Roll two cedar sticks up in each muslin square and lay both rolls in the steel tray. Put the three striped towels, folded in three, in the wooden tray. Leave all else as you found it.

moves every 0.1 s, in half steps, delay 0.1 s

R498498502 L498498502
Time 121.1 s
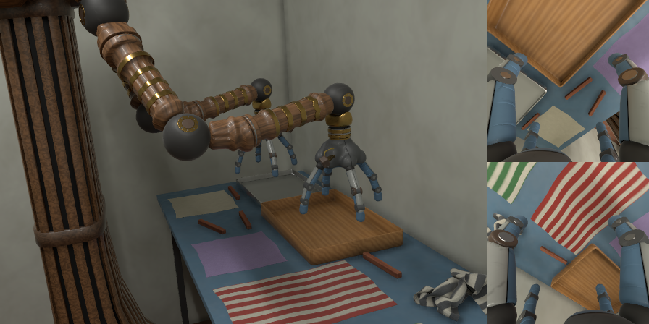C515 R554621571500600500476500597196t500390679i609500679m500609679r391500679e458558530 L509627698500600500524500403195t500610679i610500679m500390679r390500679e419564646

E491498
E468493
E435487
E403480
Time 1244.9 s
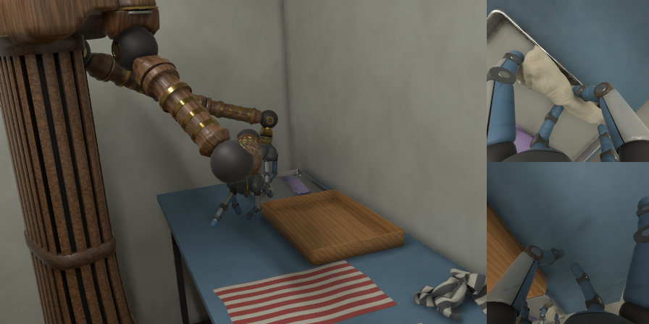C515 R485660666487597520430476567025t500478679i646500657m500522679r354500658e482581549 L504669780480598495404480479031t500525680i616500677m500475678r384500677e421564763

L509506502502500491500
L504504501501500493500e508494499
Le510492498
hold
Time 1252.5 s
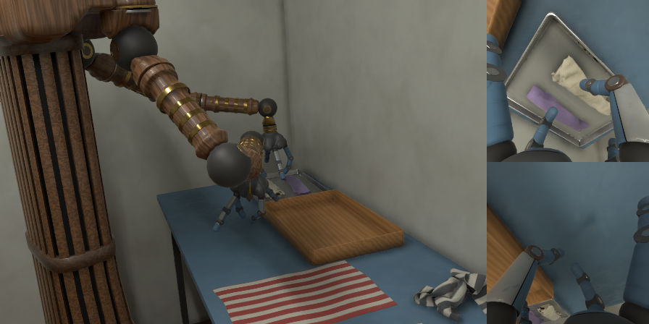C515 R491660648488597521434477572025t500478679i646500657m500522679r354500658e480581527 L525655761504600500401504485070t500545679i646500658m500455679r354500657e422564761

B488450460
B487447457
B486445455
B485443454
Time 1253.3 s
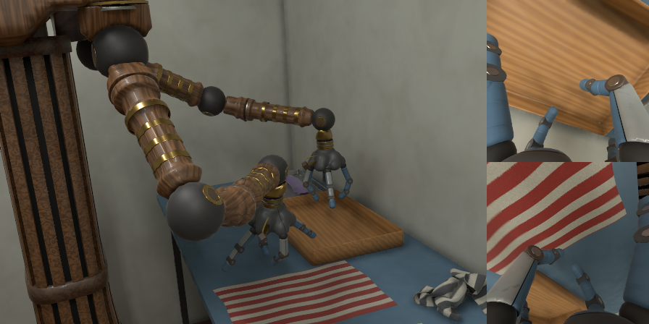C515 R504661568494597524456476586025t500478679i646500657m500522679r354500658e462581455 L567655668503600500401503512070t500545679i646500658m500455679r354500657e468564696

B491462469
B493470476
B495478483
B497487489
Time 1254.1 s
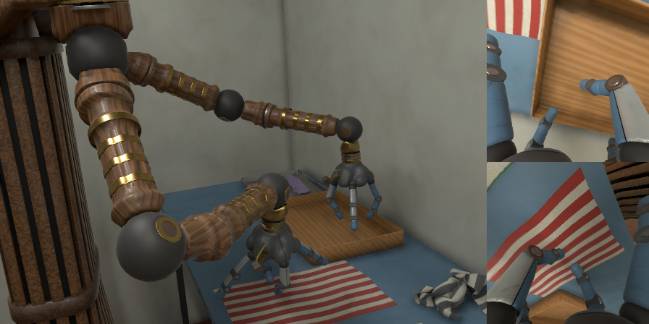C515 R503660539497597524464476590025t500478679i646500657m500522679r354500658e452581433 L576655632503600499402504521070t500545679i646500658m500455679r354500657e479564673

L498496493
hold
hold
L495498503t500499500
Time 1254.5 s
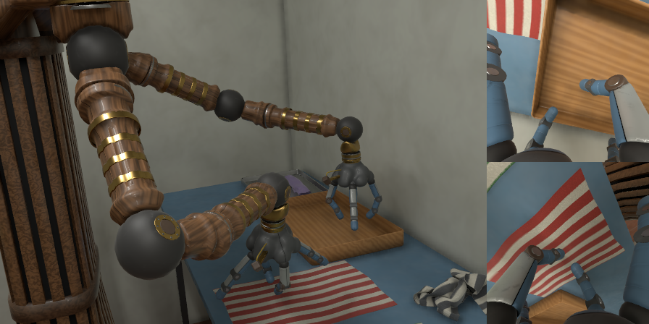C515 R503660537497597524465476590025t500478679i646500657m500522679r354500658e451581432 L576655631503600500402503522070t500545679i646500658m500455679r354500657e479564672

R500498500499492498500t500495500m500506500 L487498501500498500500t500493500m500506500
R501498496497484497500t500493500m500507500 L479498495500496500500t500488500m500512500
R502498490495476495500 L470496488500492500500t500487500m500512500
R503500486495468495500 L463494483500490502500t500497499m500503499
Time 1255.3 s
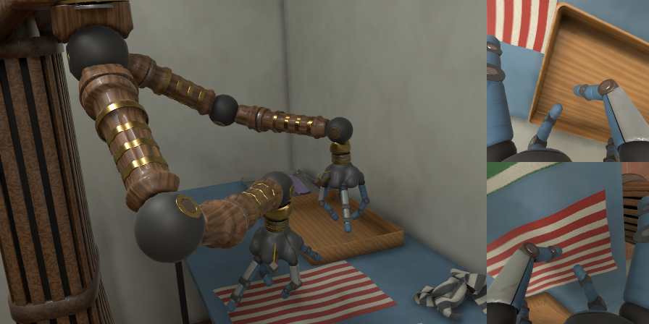C515 R505661533496598517434485573039t500471679i646500657m500529679r354500658e463570430 L565654626502600500401502511037t500528678i645500658m500471677r355500658e472570677

R503500486493466494500 L461496482500490502500t500501501i501500499m500499501r499500499e492506506
R503500486494466492500 L461496482500490502500t500498499i499500501m500503499r499500499
R503500486493466494500e529476501 L458496479500488502500t500507504i504500496m500491505r494500495
R503500488495468497500e530476503 L453498474500488502500
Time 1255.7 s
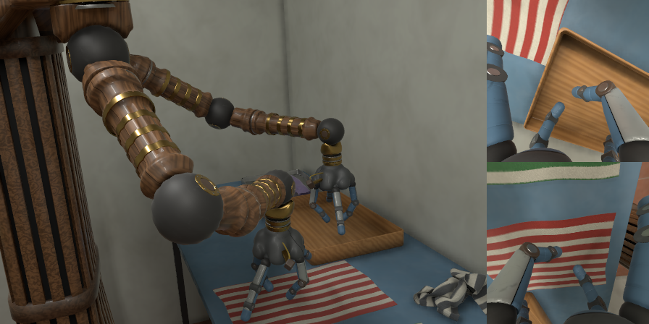C515 R507661529497599510414492551039t500471679i646500657m500529679r354500658e470563429 L555653620501600500400501501029t500525677i644500660m500476676r358500662e468573680

R503500488495466497500e534472502 L449500471500486502500r495500496
R502502490495466497500e534472504 L448502469500486502500
R504502493497466497500 L448500467500486500500i501500499
R504502493497466497500 L448500467500486500500
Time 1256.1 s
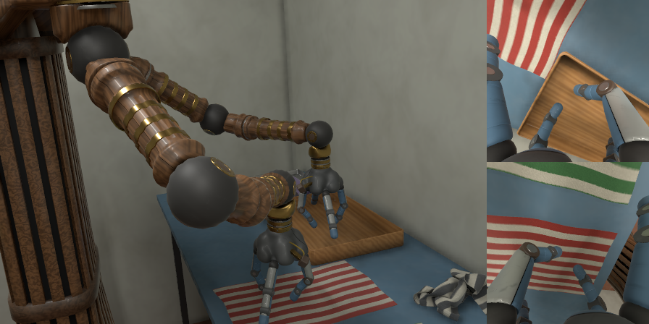C515 R508662527497600506404496526039t500471679i646500657m500529679r354500658e477557430 L544653613501600500400501490039t500529679i645500658m500471679r354500658e463579680

R502500490495466497500 L447502466500486502500
R502500490495466497500 L447502466500486502500e485522492
R504502493497466497500 L448502467500484500500e485520492
R504504491497466497500 L448502467500484500500
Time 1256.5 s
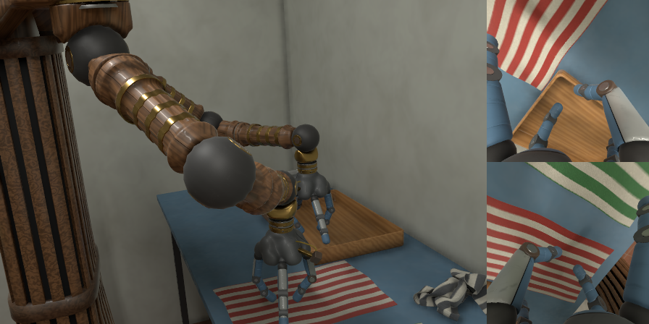C515 R509663524498600502400498499039t500471679i646500657m500529679r354500658e484550431 L533654605501600500402501478039t500529679i646500657m500471679r354500657e458584679

R502502492497468497500 L445504464500486502500
R501502494497470497500 L442508459500486502500
R501504496499472498500 L441510457500486500500
R503506497500476500500 L439512456500486500500e481526479
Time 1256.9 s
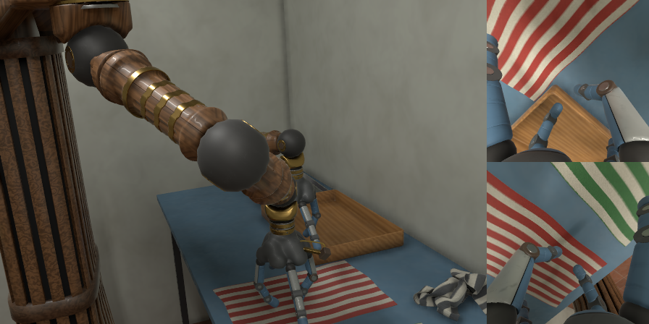C515 R510663523500600500403500477039t500471679i646500657m500529679r354500658e489545433 L522655597500600500405500468039t500529679i646500657m500471679r354500657e452592675

R503504497500476500500 L439514456500486500500e481524479
R500504500500476500500 L439514456500486500500e478528474
R500508500500478500500 L439520456500486502500e476530471
R500510498500482500500 L443526457500488502500e476528473
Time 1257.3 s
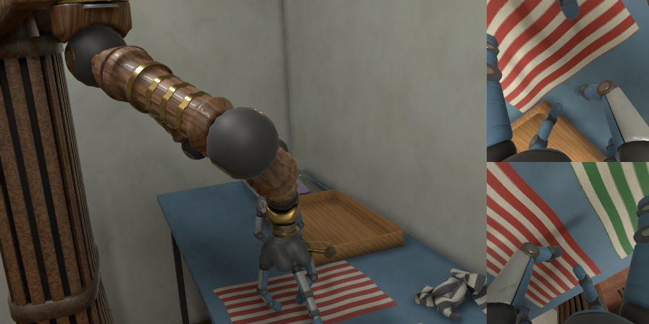C515 R511665522500600500409500459039t500471679i646500657m500529679r354500658e492542434 L509659587500600500409500458039t500529679i646500657m500471679r354500657e446598670

R500512500500490500500 L444534459500492500500e475526475
R498514501500494500500 L449540465500494500500
R498512501 L457534473
R498506501500498498500 L469524482500498500500
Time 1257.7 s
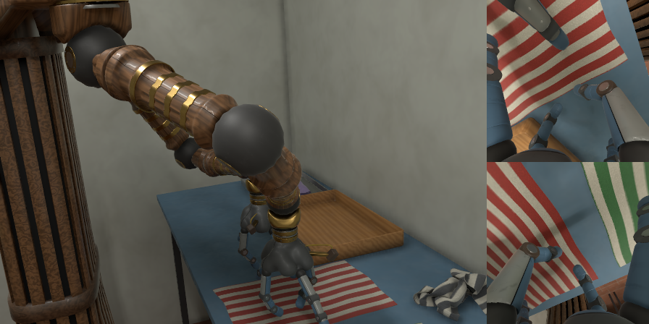C515 R511668522499600500412500452039t500471679i646500657m500529679r354500658e493542436 L497667578500600500412500452039t500529679i646500657m500471679r354500657e440604665

R498502501 L485512492
hold
hold
hold
hold
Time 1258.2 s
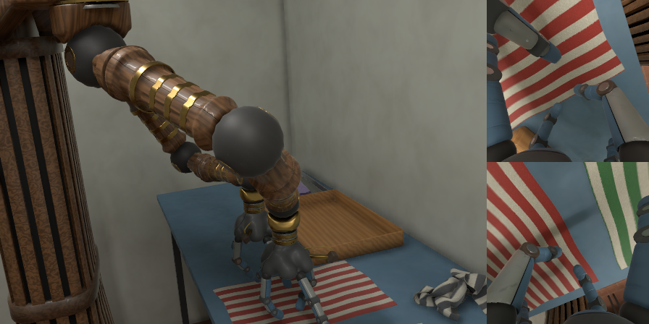C515 R511669522500600500413500452039t500471679i646500657m500529679r354500658e493543436 L495669576500600500413500451039t500529679i646500657m500471679r354500657e439605665

hold
L498500501
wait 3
R498502501 L498502500
R498508500 L498506500
R500512500 L498512501
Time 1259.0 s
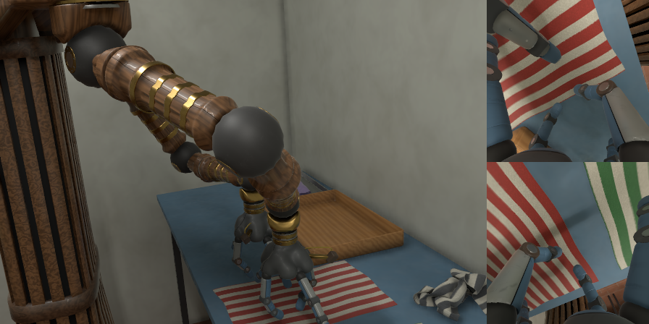C515 R511670522500600500413500452039t500471679i646500657m500529679r354500658e493543436 L495670576500600500413500451039t500529679i646500657m500471679r354500657e439605664

R500516500 L498516501
R498518500 L498516500
R498516501 L500516500
R498516501 L500516500
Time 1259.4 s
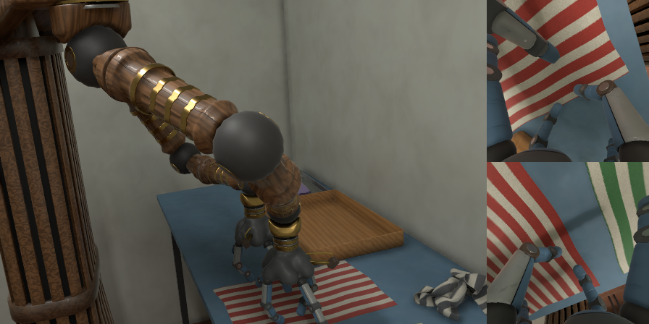C515 R512674521500600500412500452039t500471679i646500657m500529679r354500658e493546437 L495674576500600500413500452039t500529679i646500657m500471679r354500657e438605664

R500516500 L498516501
R500512500 L498512501
R498508501 L498508501e506496501
R498504501
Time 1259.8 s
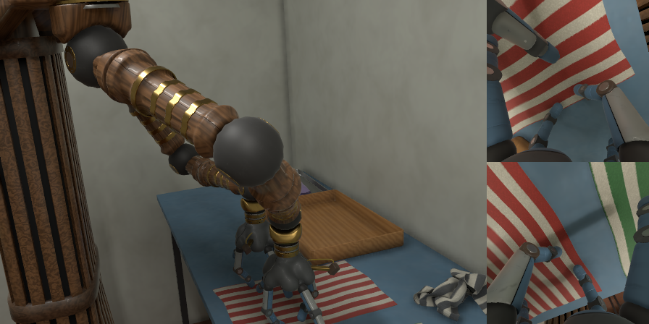C515 R512677521500600500413500452039t500471679i646500657m500529679r354500658e493548438 L495677576500600500413500451039t500529679i646500657m500471679r354500657e438606663

L498500501
Rm500501500
hold
Rt500503499m500498500 Lt500497500m500502500
Rt500506500m500496501 Lt500495500m500504500
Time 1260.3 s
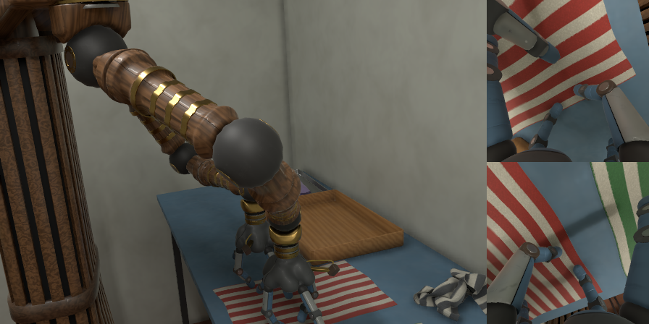C515 R512677521500600500413500452038t500472679i646500657m500529679r354500658e493548438 L495677576500600500413500452038t500529679i646500657m500471679r354500657e438605663

Rm500496500 L498502501t500495500m500504500
Rt500505500m500495500 Lt500495500m500504500
Rt500505500m500495500 Lt500495500m500504500
Rt500505500m500495500 Lt500495500m500504500
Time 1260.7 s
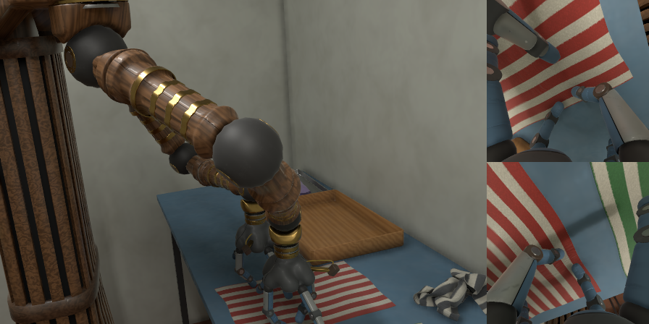C515 R512677521500600500413500452024t500479679i646500657m500523679r354500658e493548438 L495677576500600500413500452026t500521679i646500657m500476678r354500657e438605663

Rt500505500m500495500 Lt500495500m500504500
Rt500505500m500495500 Lt500496500m500504500
Rt500505500m500495500 Lt500496500m500504500
Rt500505500m500495500 Lt500496500m500504500
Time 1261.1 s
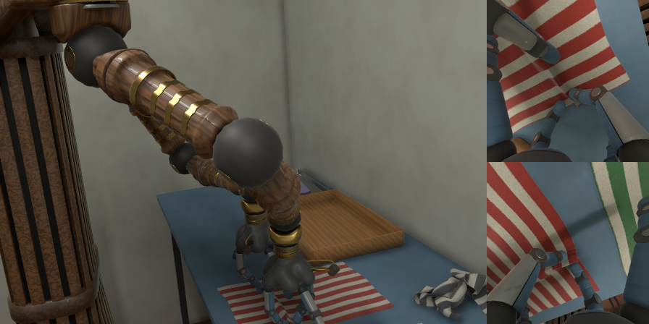C515 R512677521500600500413500452012t500485679i646500657m500517679r354500658e493548438 L495678576500600500413500452015t500515679i646500657m500481678r354500657e438605663

R498502500498500501500t500505500m500495500 Lt500496500m500504500
Rt500505500m500495500 Lt500496500m499504500
R498502500500500500500t500505500m500495500 Lt500496500m499504500
Rt500505500m500495500 Lt500496501m499504501
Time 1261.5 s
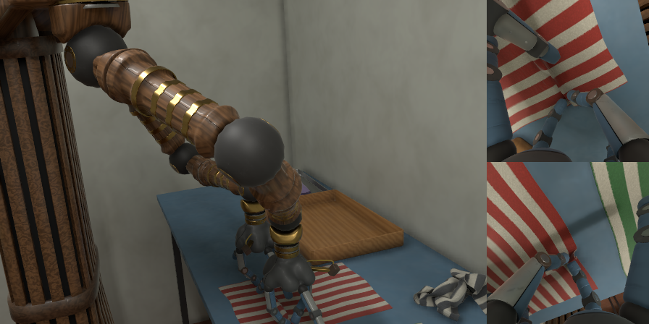C515 R512677521500600500413500452001t500491680i646500657m500511679r354500658e493547438 L495677576500600500413500452004t500510679i646500657m501486678r354500657e438605663

R498502500t500502499m500498499 Lt500496500m499504500
Rt500510494i497500503m500486492r503500502 Lt500495500m499505500
Rt500518489i495500505m500475484r506500505 Lt500493500m499501499
Rt500524485i492500506m500468478r508500506 Lt500491495i498500503m500512493r503500502
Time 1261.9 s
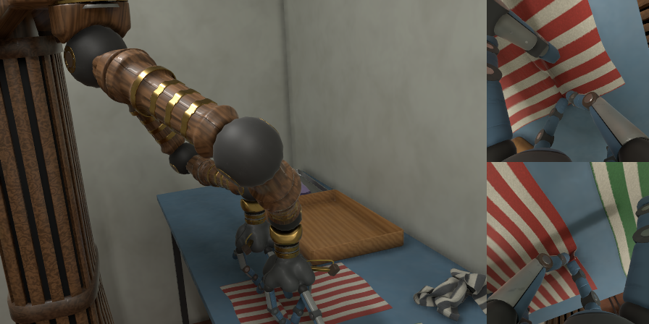C515 R512677521500600500413500452000t500492680i643500660m500511679r358500661e493547438 L495677576500600500412500452000t500506681i646500657m500487680r354500657e438605663

Ri492500506r508500506 Lt500483489i495500504m500525485r507500506
Rt500523485i492500506r508500506 Lt500478484i492500506m500533478r508500506
Ri492500505r508500505 Lt500481487i492500506r508500506
Ri492500505r508500505 Li492500506m500528481r508500506
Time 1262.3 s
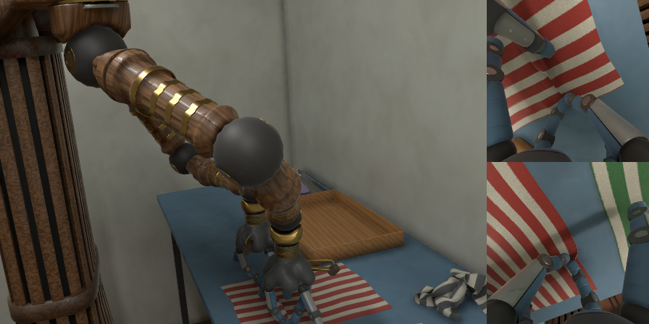C515 R512677521500600500413500452000t500492680i633500667m500511679r367500668e493547438 L495677576500600500413500452000t500503678i638500663m500491678r362500664e438605663

Ri492500505r508500505 Li492500505m500528480r508500505
Ri492500505r508500505 Li492500505r508500505
Ri492500505r509500505 Li492500505r508500505
Ri491500504r509500504 Li493500504r508500505
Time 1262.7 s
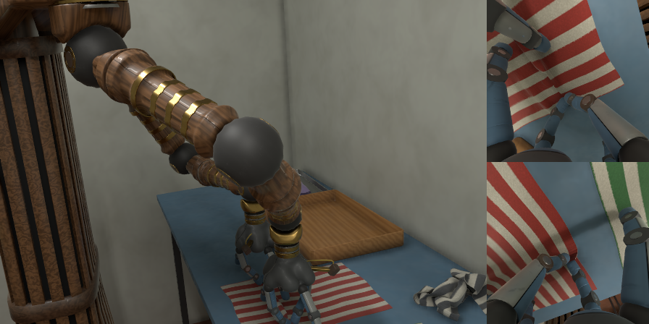C515 R512677521500600500413500452000t500492680i623500673m500511679r377500674e493547438 L495677576500600500413500452000t500504678i629500670m500491678r372500670e438605663

Ri493500503r507500503 Li493500504r509500505
Ri495500502r504500502 Li494500504r509500504
Li495500503r507500503
Li494500503r504500502
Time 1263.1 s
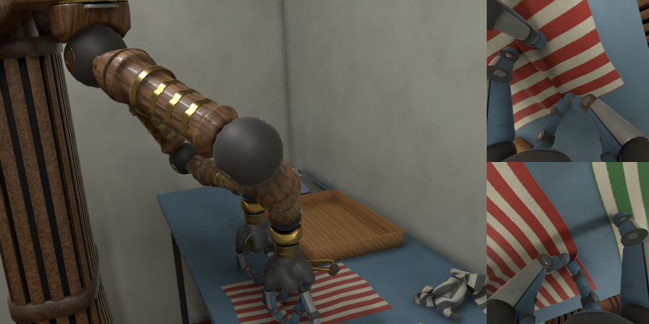C515 R512677521500600500413500452000t500492680i616500676m500511679r384500677e493547438 L495677576500600500413500452000t500504678i621500674m500491678r383500676e438605663

Li494500503
hold
hold
hold
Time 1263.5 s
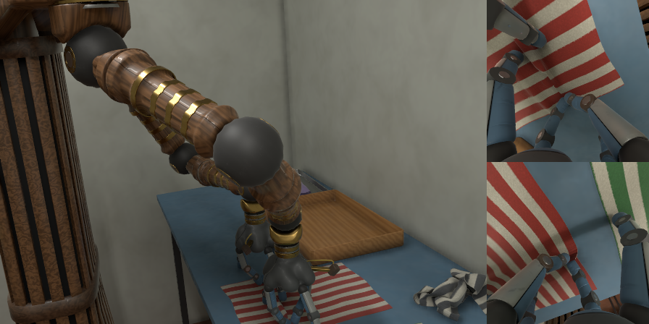C515 R512677521500600500413500452000t500492680i616500677m500511679r384500677e493547438 L495677576500600500413500452000t500504678i615500677m500491678r384500677e438605663

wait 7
R498498501 L500498502
R498492501e499500498 L500492502
R500482500e499494496 L500482502
R500474502 L498474501
R498472501 L500472502500500498500
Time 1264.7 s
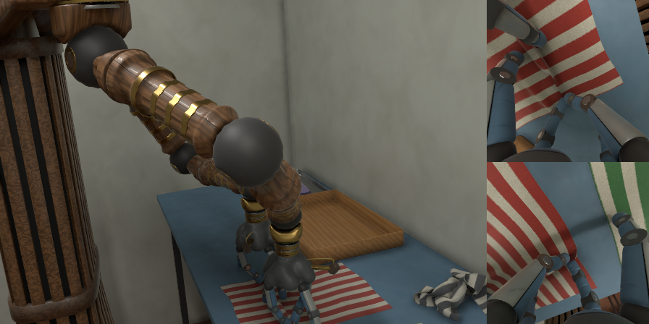C515 R512675521500600500413500452000t500492680i616500677m500511679r384500677e493546437 L495675576500600500413500452000t500504678i615500677m500491678r384500677e439605664

R498472501 L500472502
R500472502500500498500 L500474502500500498500
R501474502 L501474502t500482487
R501474502500500498500 L501474502500500498500
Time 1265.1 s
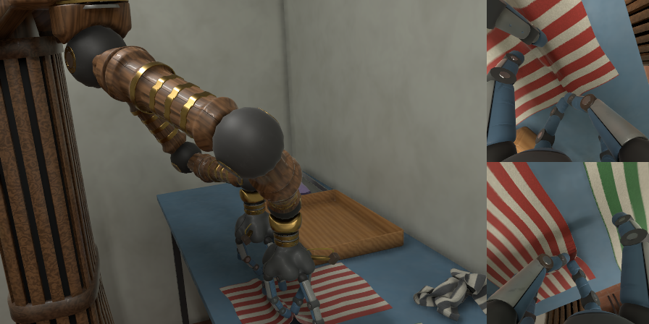C515 R513669521501600500413501451000t500492680i616500677m500511679r384500677e493542435 L496669576501600500413501452000t500504678i615500677m500491678r384500677e440604664

R500474502500500498500 L501474502t500487490i493500503m500521486r508500503
R500474502499500498500 L501474502500500498500t500494495i491500503m500511493r509500504e514490503
R500474502500500498500 L500474502500500498500t500500499m500502499r508500503
R499478504500500498500 L500480502500500498500t500500499i507500497r493500497
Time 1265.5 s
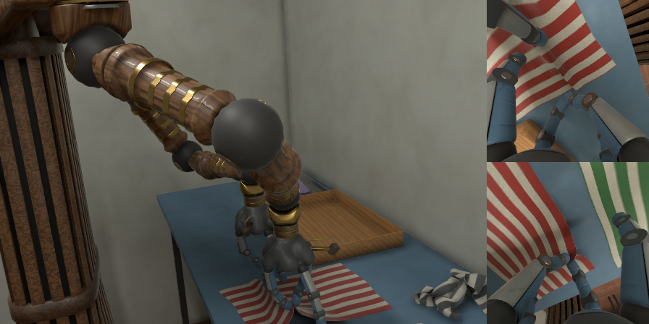C515 R513663522502600500413502451000t500492680i616500677m500511679r384500677e493538434 L496663576503600501413503452000t500506678i608500680m500491678r391500680e441603665

R500484502 L500486502i515500494m500501499r485500493
L498492501i517500492r483500492
R498496501 Li513500493r487500493
Li509500495r491500495
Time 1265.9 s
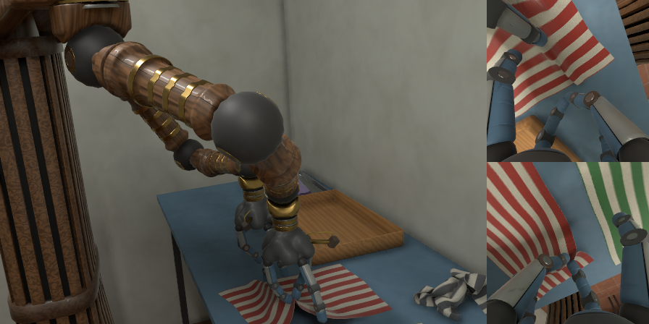C515 R513660522503600501413503452000t500492680i616500677m500511679r384500677e493537434 L497660576503600501413503452000t500507678i623500673m500490678r377500673e442603665

Li506500497m500502499
Lr496500498
Li502500499
hold
Lm500503499
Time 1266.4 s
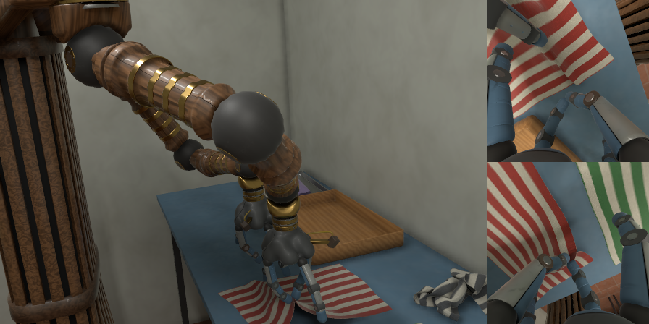C515 R513660522503600501413503452000t500492680i616500677m500511679r384500677e493537434 L497660576503600501413503452000t500507678i631500669m500491678r369500669e442603665

Lt500498499
hold
hold
hold
hold
hold
hold
hold
hold
hold
hold
Lt500497498
hold
hold
Lt500497499
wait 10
Lt500498498
hold
hold
hold
R498500501 L498502500t500498499m500502498
R498504501 L499508498500502500500t500504501i504500497m500496500r496500497
R496506501 L497512495t500516501i510500492m500485501r490500493
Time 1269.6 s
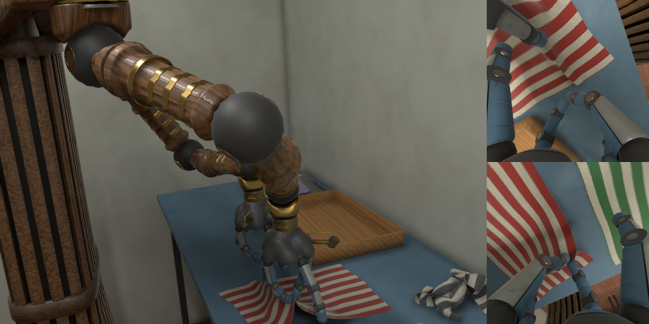C515 R513661522503600500413503452000t500492680i616500677m500511679r384500677e493537434 L497661576503600501412503452000t500508678i632500668m500490678r368500668e442603665

R496506501 L496514493500502502500t500523501i513500490m500478502r487500490
R498506501 L496516491t500519500i511500492m500481501r490500492
R498508501500500502500 L498518493498502501500m500489501
R496508501 L497516495498504501500t500503500
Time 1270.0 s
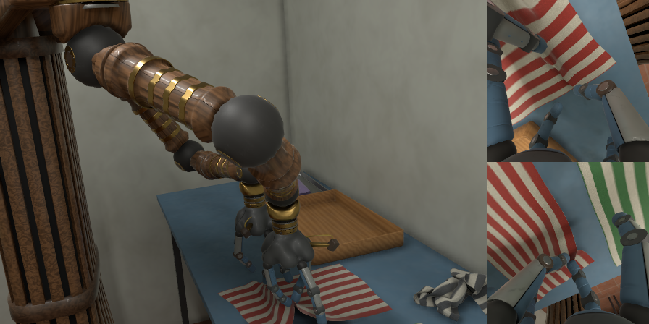C515 R513663522502600500413502452000t500492680i616500677m500511679r384500677e494538434 L496665574502600500412502453042t500531679i646500658m500469679r355500658e442604663

R498506501 L497516495500504502500m500499500
R498506501 L497518495
R496506501500500502500 L497518495t500499500i502500498
R496506501 L496518499m500501500e502500499
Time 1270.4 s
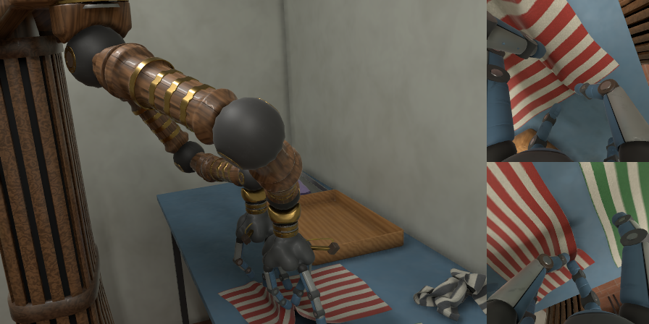C515 R513665522501600500413501451000t500492680i616500677m500511679r384500677e494539435 L496670573500600500411500455044t500531679i644500659m500468679r355500658e442604662

R498506501 L498520501e502500500
R498506501 L498518501e500502498
R498506501 L498518501i503500497e499502496
R498506501500500502500 L498518500e497502495
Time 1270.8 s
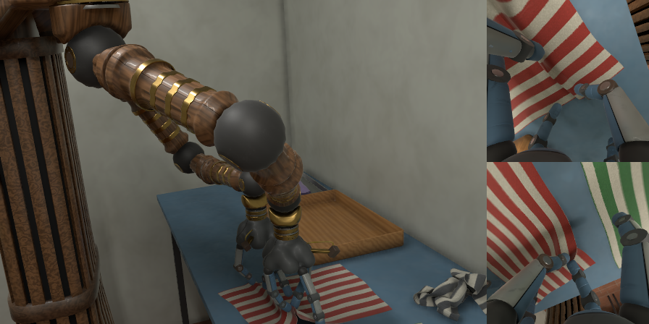C515 R513667522501600500413501451000t500492680i616500677m500511679r384500677e494541435 L496675573500600500411501455042t500531679i644500660m500469679r355500658e441604662

R498506501 L498518500e499502496
R498504501 L498514501
L498510501
R496500501
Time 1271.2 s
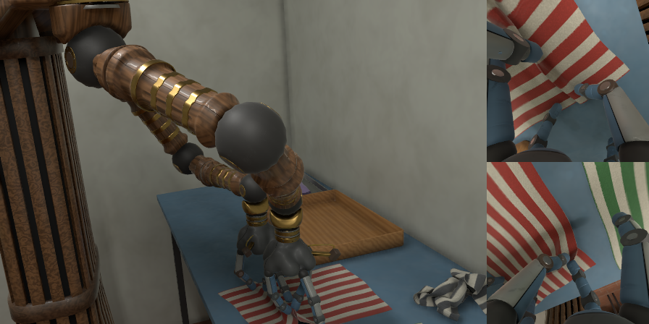C515 R513668522500600500413500451000t500492680i616500677m500511679r384500677e494541436 L496677572501600500411501455042t500531679i644500660m500469679r355500658e441605661

hold
hold
R500498502 Lm499500500
hold
hold
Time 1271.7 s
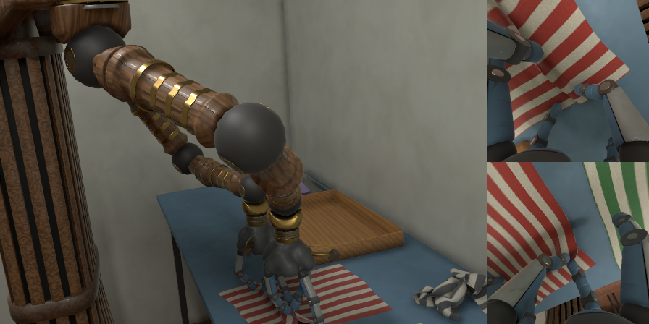C515 R513668522500600500413500451000t500492680i616500677m500511679r384500677e494541436 L496677572501600500411501455042t500531679i644500660m500470679r355500658e441605661

hold
Lm500499500
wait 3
L498502501
hold
Lm500500501
hold
hold
Lt500496500i502500498m500504500
Lt500495500m500505500
Lt500495500m500505500
Lt500496500m500505500
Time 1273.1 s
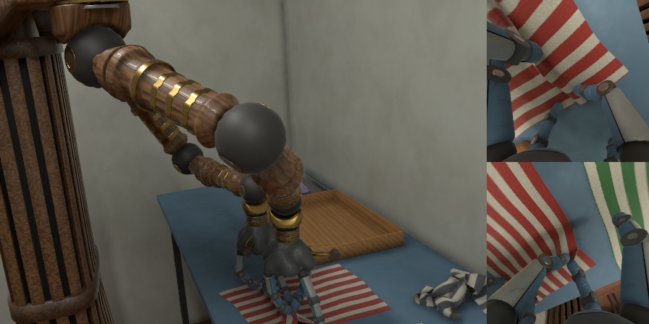C515 R513668522500600500413500451000t500492680i616500677m500511679r384500677e494541436 L496677572501600500411501455032t500526679i643500661m500474679r355500658e441605661

Lt500496500m500505500
Lt500496500m500505500
Lt500496500m500505500
Lt500496500m500504500
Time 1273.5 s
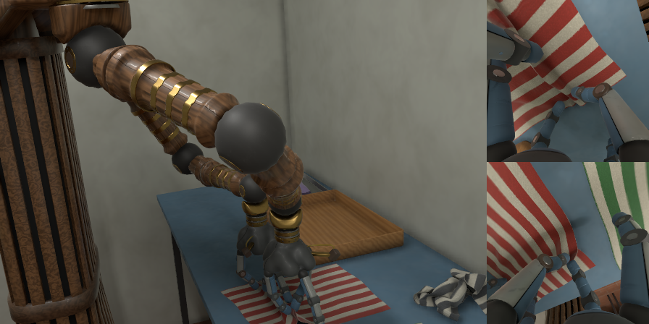C515 R513668522500600500413500451000t500492680i616500677m500511679r384500677e494541436 L496677572501600500411501455022t500521678i643500661m500479679r355500658e441605661

Lt500496500m500504500
Lt500496500m500504500
Lt500496500m500504500
Lt500496500m500504500
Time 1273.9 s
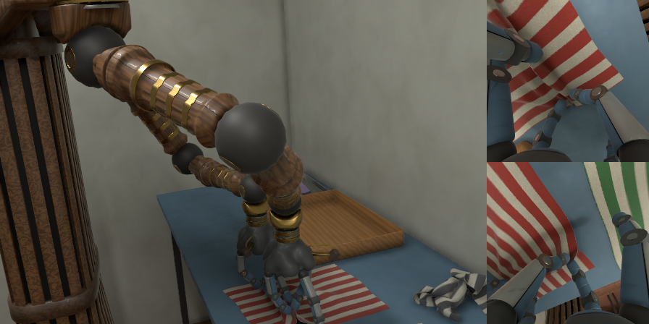C515 R513668522500600500413500451000t500492680i616500677m500511679r384500677e494541436 L496678572501600500411501455012t500516678i643500661m500484678r355500658e441605661

Lt500496501m500504501
Lt500496501m500504501
Lt500495500m500504500
Lt500494499m500506499
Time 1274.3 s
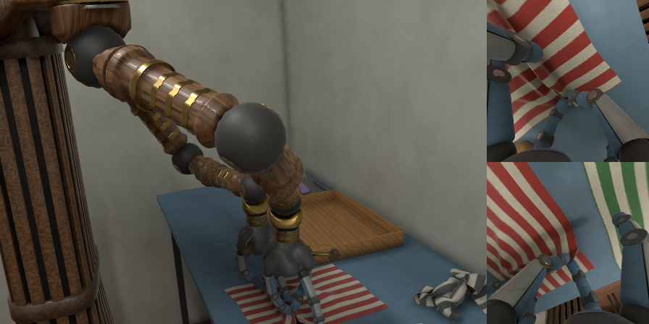C515 R513668522500600500413500451000t500492680i616500677m500511679r384500677e494541436 L496677572501600500411501455003t500511680i643500661m500488680r355500658e441605661

Lt500495497m500506497
Lt500487493i500500499m500518490r504500504
Lt500480487i497500503m500528481r508500506
Lt500477485i494500505m500531478r508500506
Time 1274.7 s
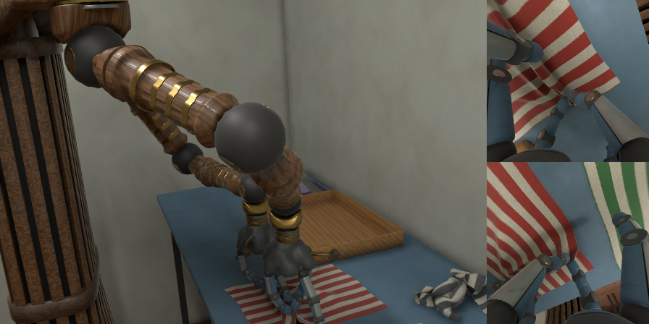C515 R513668522500600500413500451000t500492680i616500677m500511679r384500677e494541436 L496677572501600500411501455001t500510680i640500662m500490680r356500660e441605661

Li493500505m500531478r508500506
Li493500505r508500506
Li494500504r508500505
Li493500504r508500505
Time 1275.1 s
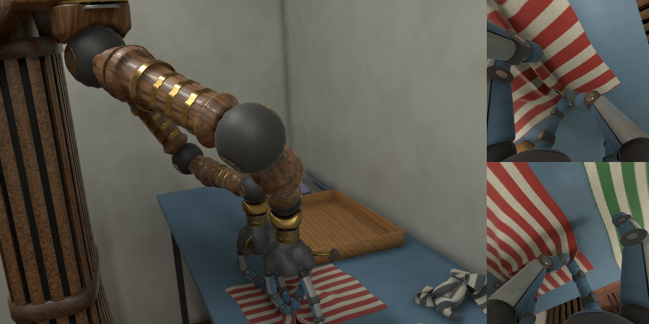C515 R513668522500600500413500451000t500492680i616500677m500511679r384500677e494541436 L496677572501600500411501455000t500510680i632500669m500490679r367500668e441605661

Li493500504r508500505
Li493500504r508500505
Li493500504r509500505
Lr506500503
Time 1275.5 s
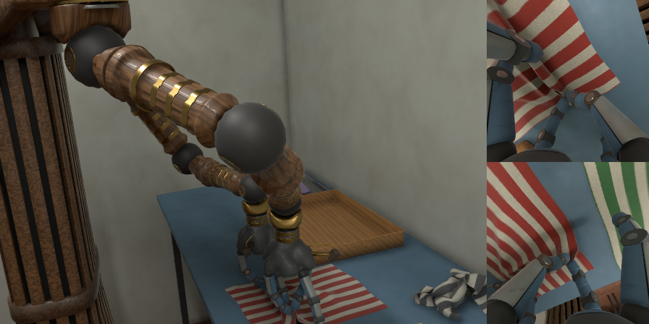C515 R513668522500600500413500451000t500492680i616500677m500511679r384500677e494541436 L496677572501600500411501455000t500510680i624500673m500490679r377500674e441605661

Li496500502
Lr503500501
Li498500501
Li498500501r502500501
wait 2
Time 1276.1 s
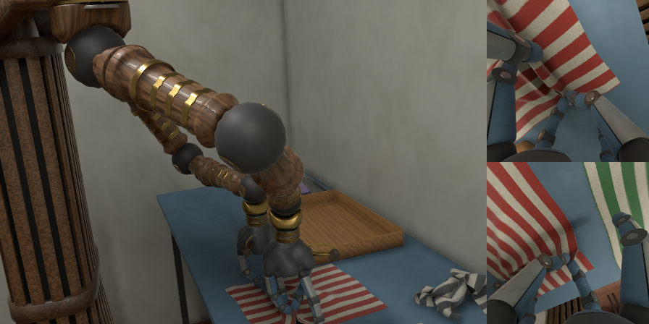C515 R513668522500600500413500451000t500492680i616500677m500511679r384500677e494541436 L496677572501600500411501455000t500510680i616500677m500490679r384500677e441605661

hold
hold
hold
Li499500500
hold
Li499500500
Li499500500
hold
Li499500500
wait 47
R500490502 L500490502500498500500
R500482502500498498500 L501472502500496500500
R502472500500496498500e498486493 L503450503500494498500
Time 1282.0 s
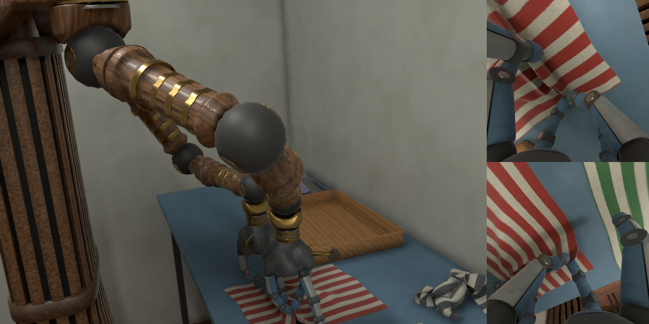C515 R513667522500600500413500451000t500492680i616500677m500511679r384500677e494540436 L496676572501600500411500454000t500510680i615500677m500490679r384500677e441605661

R504466501501496496500 L505434503501492496500
R506464501501496496500 L507430506501492496500e520488503
R507462504501496496500 L511430507501492496500e526486504
R515452506501496494500 L518432509501496494500
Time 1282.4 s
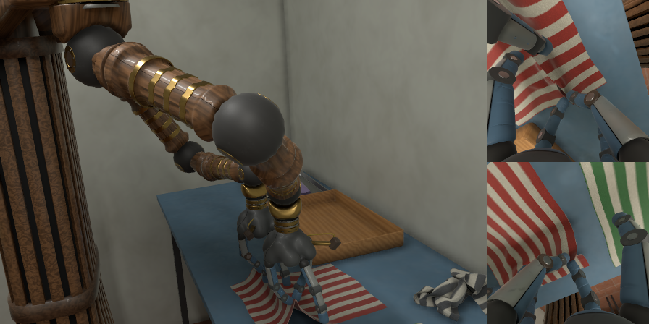C515 R514659522503600501414503448000t500492680i616500677m500511679r384500677e494535434 L498661573503600501414503449000t500510680i615500677m500490679r384500677e444603662

R523442506501498494500 L522434510501498494500
R527438509501498494500 L524436510504498493500
R527438509502498492500 L526438511504498493500e540472504
R529438509502498492500 L528438511502498492500e555452520
